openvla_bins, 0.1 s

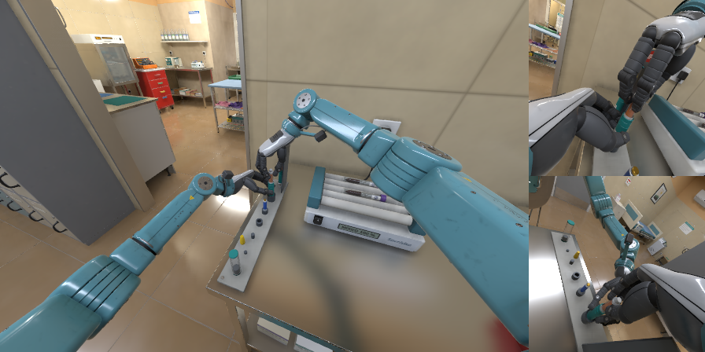R 23 -9 560, 0 80 59, -97 13 -18, 9, tips 15 35 124, 24 59 126, 6 59 125. L 20 43 600, 90 42 15, -14 59 -80, 15, tips 15 -30 124, 21 -60 125, 4 -61 125. Base. Head -10 36. Camera 449, 0 -80 -59

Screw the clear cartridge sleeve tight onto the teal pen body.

128 128 128 128 138 135 0 128 131 127 128 126 127 128 126 127 128 128 128 128 128 128 0 128 128 128 128 128 128 128 128 128 128 128 128 128 128
